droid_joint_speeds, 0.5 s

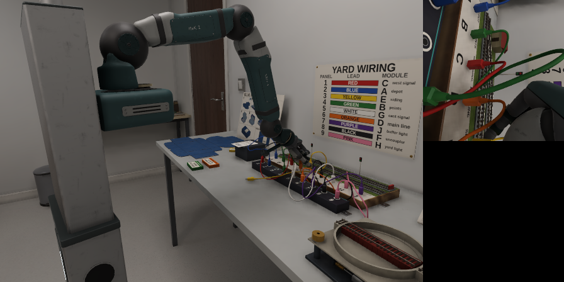R joints 8 72 93 -40 -51, 689 -108 73, 37 -53 -76, 86 50 8, 2, tips 15 34 124, 16 58 126, 7 45 67. Torso joints 812. Base. Camera -174 -684 417, 56 79 -24, 81 -59 -4

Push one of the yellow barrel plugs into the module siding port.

[0.01, 0.11, -0.04, -0.21, 0.09, 1.00, 0.000, 0.003, 0.000, 0.000, 0.000, 0.000, 0.000, -0.001, 0.002, 0.000, 0.000, 0.000, 0.000]
